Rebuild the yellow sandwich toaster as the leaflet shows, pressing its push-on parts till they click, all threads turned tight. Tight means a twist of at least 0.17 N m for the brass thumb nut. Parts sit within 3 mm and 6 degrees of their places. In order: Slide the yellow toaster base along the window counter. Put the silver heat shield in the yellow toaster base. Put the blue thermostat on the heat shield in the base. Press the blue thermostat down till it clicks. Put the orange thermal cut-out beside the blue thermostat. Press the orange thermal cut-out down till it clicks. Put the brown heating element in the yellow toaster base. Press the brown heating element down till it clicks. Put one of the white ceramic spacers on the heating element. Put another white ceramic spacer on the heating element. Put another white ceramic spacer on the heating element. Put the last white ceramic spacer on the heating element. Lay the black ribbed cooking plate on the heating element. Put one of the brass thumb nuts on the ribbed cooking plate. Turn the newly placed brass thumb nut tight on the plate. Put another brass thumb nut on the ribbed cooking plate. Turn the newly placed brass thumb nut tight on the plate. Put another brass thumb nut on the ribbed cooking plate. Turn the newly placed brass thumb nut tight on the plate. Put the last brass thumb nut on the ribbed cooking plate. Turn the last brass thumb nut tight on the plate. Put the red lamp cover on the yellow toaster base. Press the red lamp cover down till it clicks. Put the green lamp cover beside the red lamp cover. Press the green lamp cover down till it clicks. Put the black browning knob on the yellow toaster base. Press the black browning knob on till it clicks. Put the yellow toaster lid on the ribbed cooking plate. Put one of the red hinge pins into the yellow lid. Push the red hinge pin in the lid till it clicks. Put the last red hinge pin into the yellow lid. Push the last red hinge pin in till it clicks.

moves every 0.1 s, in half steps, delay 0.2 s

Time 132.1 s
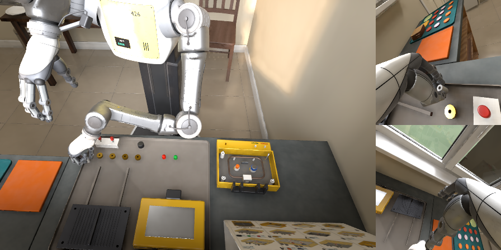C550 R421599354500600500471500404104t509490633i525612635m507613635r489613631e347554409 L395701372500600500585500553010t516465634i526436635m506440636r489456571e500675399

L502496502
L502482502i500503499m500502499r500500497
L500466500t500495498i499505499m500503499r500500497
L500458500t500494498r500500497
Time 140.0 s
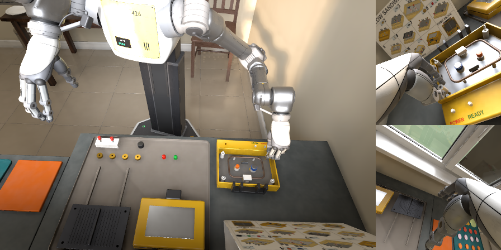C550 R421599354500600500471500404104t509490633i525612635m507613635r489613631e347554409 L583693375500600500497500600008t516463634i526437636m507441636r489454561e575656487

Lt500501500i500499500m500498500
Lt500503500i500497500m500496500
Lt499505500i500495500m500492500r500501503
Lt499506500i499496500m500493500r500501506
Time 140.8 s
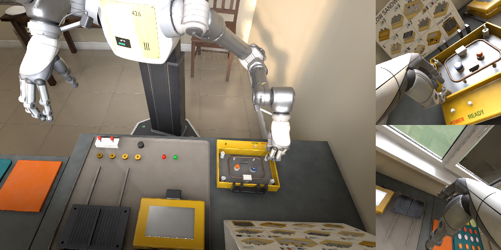C550 R421598354500600500471500404104t509490633i525612635m507613635r489613631e347554409 L583693375500600500497500600023t515470634i526431636m507432636r489455567e575656487

Lt501497500
hold
Lr500500501
Lt500498500
L498494502t500498500
L498476502t500497500
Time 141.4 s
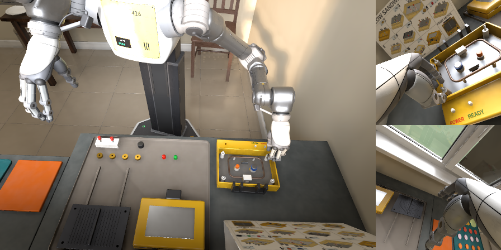C550 R421598354500600500471500404104t509490633i525612635m507613635r489613631e347554409 L583693376500600500497500600022t515469634i526431636m507431636r489456571e575655487

L500456502t500499500
L500444502
L500446502
L498466502
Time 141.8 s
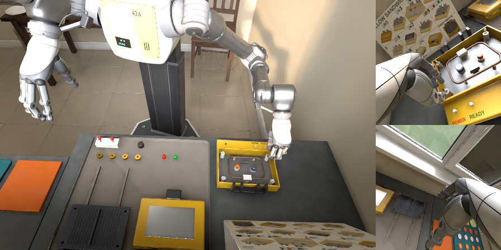C550 R421599354500600500471500404104t509490633i525612635m507613635r489613631e347554409 L583686375500600500497500600020t516467634i526431636m507431636r489456572e578652487

hold
hold
hold
hold
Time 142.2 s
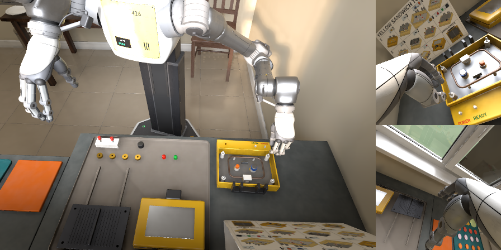C550 R421598354500600500471500404104t509490633i525612635m507613635r489613631e347554409 L583681375500600500497500600020t516467634i526431636m507431636r489456572e580650486

hold
Lt499505501i500494501m499503497
Lt497518503i498480503m499516484
Lt495532501i495467501m499520466
Lt494535498i492466497m500516455
Lt496526496i493477495m501505464
hold
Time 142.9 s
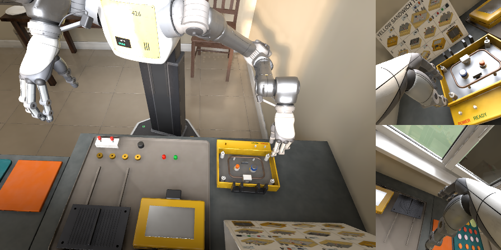C550 R421599354500600500471500404104t509490633i525612635m507613635r489613631e347554409 L583681375500600500497500600039t513485637i524410639m506448617r489456572e580650486

Lm500500493
hold
Lm500500499
hold
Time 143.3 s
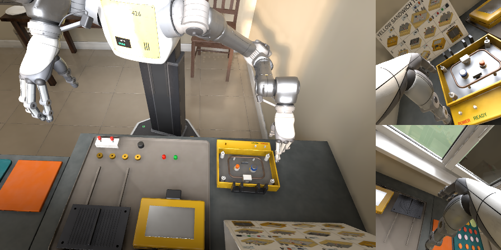C550 R421598354500600500471500404104t509490633i525612635m507613635r489613631e347554409 L583681375500600500497500600074t509510633i517388634m506453581r489456572e580650486

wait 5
L483490491500504500500t500497501i499504501
L463482476500510500500t501494501i499510502
L441484461500516500500t502491500i500512501
L423490448500522500500t502490500i500512500
L414494440500524500500t502490500i500510498
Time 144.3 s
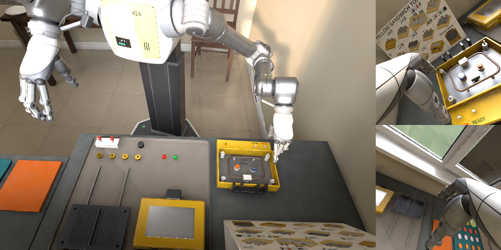C550 R421598354500600500471500404104t509490633i525612635m507613635r489613631e347554409 L579679373500600500500500600069t509508634i516392635m506453580r489456572e581650483

L410496440500524502500t502490498i500510494e505514416
L410496440500524502500t502489495i500510492e499516413
L410496440498524500500t502490491i500510490
L410498440498524500500t503490491i501509494
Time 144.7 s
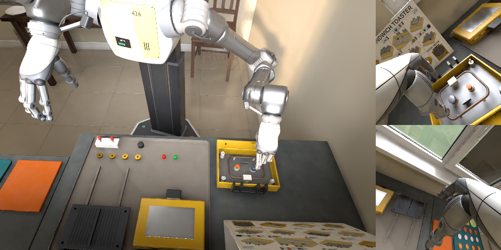C550 R421599354500600500471500404104t509490633i525612635m507613635r489613631e347554409 L559679359500600500519500598045t512492633i516410631m506453580r489456572e583652463

L410498440500526502500t502490493i501510497
L408496441500526502500t502491497i501510500
L405496445498526502500t501493499i501511500
L405496447498526502500i501505500
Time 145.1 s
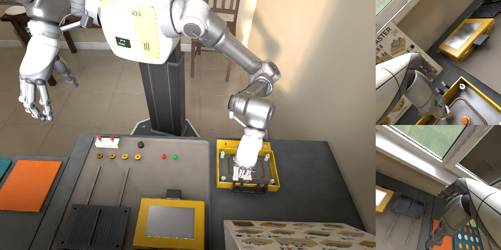C550 R421598354500600500471500404104t509490633i525612635m507613635r489613631e347554409 L542679347501600501535499594028t514481623i517421624m506453580r489456572e582653448

L405496449498526502500t501496500i501504500
L404496451498528502500t501496500i500502500e457510412
L402498455500528502500t501496500
L399498456500528502500t501495500
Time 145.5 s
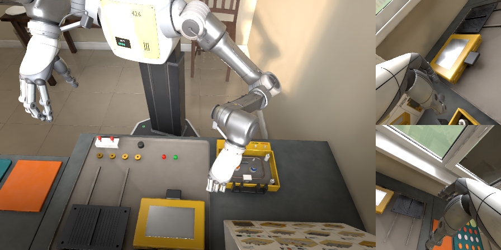C550 R421598354500600500471500404104t509490633i525612635m507613635r489613631e347554409 L522678335501600500552499585016t516474622i518430624m507453580r489456572e577653429

L397498458498530502500t500497499i500503498r500500499
L397496462498530502500t500492498i501509496m500500497r500500497
L396496466500530502500t500499500i500501500m500501500r500501500
L396498468500532502500t500500501i500497502m500500501r500500501
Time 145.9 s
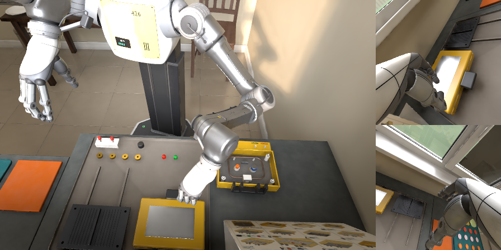C550 R421599354500600500471500404104t509490633i525612635m507613635r489613631e347554409 L501679325501600500569499572010t517468622i518432624m507453580r489456572e567654411

L393498470498532502500i499495502
L393496474498530502500
L392496478500532502500e417496437
L392496480500532502500
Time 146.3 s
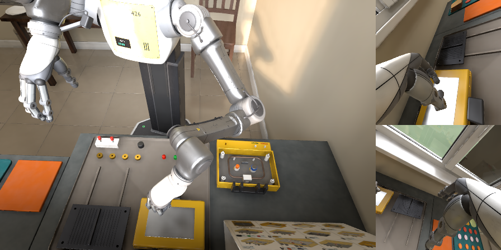C550 R421599354500600500471500404104t509490633i525612635m507613635r489613631e347554409 L475679317500600500586499552008t517467622i518432624m507453580r489456571e549652391

L392498481498532502500
L393498484498534502500
L393500486500534502500
L393508486500532502500
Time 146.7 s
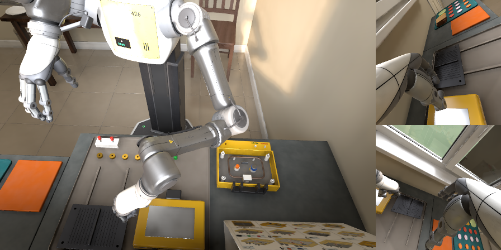C550 R421599354500600500471500404104t509490633i525612635m507613635r489613631e347554409 L452679312500600501596500529009t517467622i518431624m507453580r489456571e531649379

L397520484498530500500
L408538482498528500500
L422552480498524502500
L449556486498516502500
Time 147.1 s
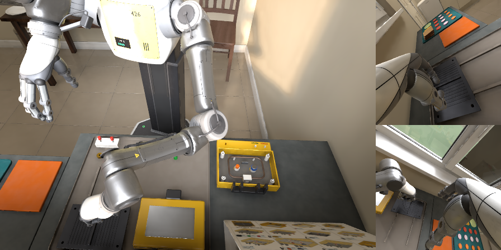C550 R421599354500600500471500404104t509490633i525612635m507613635r489613631e347553409 L430682308500600501600500506009t517467622i518431624m507453580r489456571e509644371

L477548494498508502500
L496530499
hold
hold
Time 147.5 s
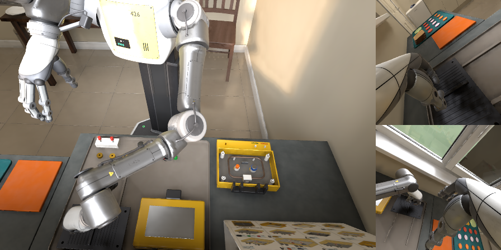C550 R421599354500600500471500404104t509490633i525612635m507613635r489613631e347553409 L420693305500600501600500495009t517467622i518431624m507453580r489456571e499643370

hold
hold
hold
hold
hold
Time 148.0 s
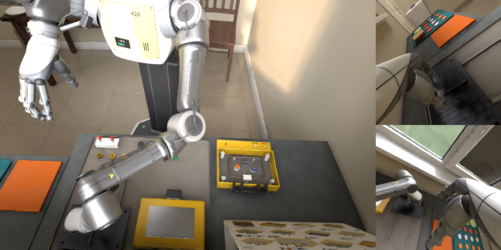C550 R421599354500600500471500404104t509490633i525612635m507613635r489613631e347554409 L421694305499600500600501495009t517467622i518431624m507453580r489456571e499643370

hold
L503518507
L503538509498500498500
L503544507
L499536504
L499520504
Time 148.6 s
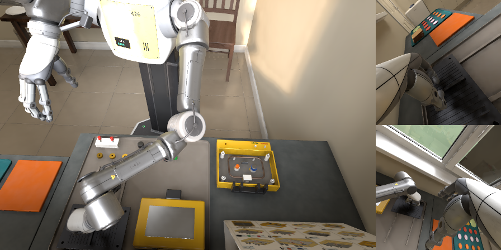C550 R421598354500600500471500404104t509490633i525612635m507613635r489613631e347554409 L421700306500600500600500495009t517467622i518431624m507453580r489456571e498645371

hold
hold
Lt500498500i500501500
Lt501495500i501504500
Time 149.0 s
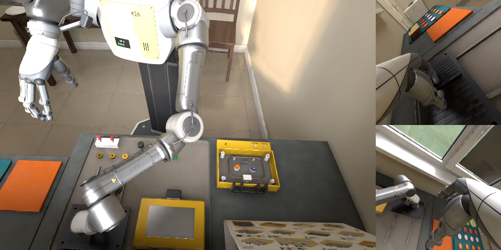C550 R421598354500600500471500404104t509490633i525612635m507613635r489613631e347554409 L421703306500600500600500495008t517467622i518432623m507453580r489456571e498646372

Lt501495500
Lt501495500i500504501
Lt501495500i500504501
Lt500499500i500504501
L500500502i500505500
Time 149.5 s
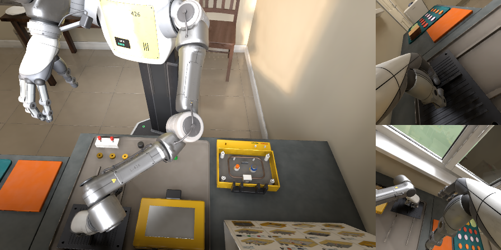C550 R421598354500600500471500404104t509490633i525612635m507613635r489613631e347554409 L421703306500600500600500495001t518462623i519436624m507453580r489456571e498646372

Li500505500
Li500505500
Lt501490497i501506497m500500499r500500499
Lt502482493i503512492m500500496r500500497
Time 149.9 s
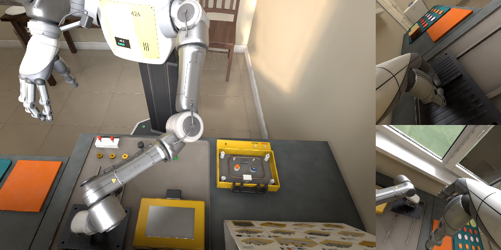C550 R421598354500600500471500404104t509490633i525612635m507613635r489613631e347554409 L421703306500600500600500495000t517462623i519441624m507453580r489456571e497646372

Lt503476489i504518488
Lt502478490m500500496r500500497
Lt502478490m500500497r500500497
L499496504t502478490m500500497r500500497
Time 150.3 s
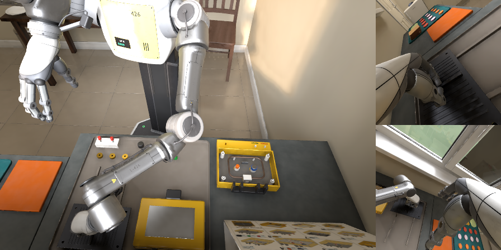C550 R421599354500600500471500404104t509490633i525612635m507613635r489613631e347554409 L421704306500600500600500495000t518460622i520441623m507453576r489456568e497646372

Lt503478490m500500497r500500497
L500494502t503478490m500500497r500499497
Lt503478490m500500497r500499497
Lt503478490m500500497r500499497
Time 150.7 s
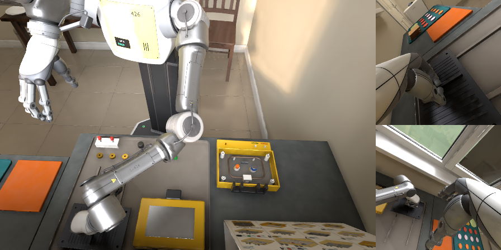C550 R421599354500600500471500404104t509490633i525612635m507613635r489613631e347554409 L421704306500600500600500495000t518460622i520441623m507453573r489456565e498646372

L500488502t503478490m500499497r500499497
L502480502t503478490
L501472504t503479490m500499498r500499499
L499468504t503479490i504519488
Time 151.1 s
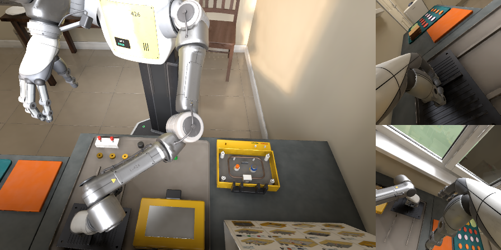C550 R421599354500600500471500404104t509490633i525612635m507613635r489613631e347553409 L421702306500600500600500495000t518459623i519441623m507452569r489454561e498646372

L499464504t503479490
L500464502t503479489r500499500
L500474502t502479489
Lt502479489
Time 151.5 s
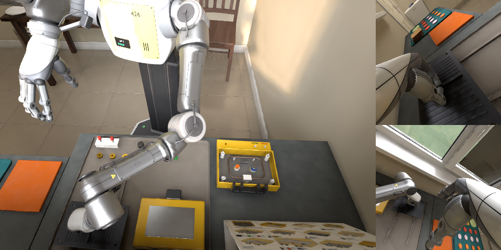C550 R421598354500600500471500404104t509490633i525612635m507613635r489613631e347553409 L421697306500600500600500495000t518459623i519441623m507452567r489454560e499645371

Lt502479490
Lt502479490
L501492504t502479490
L507472507t502479490
L515452508t502479489
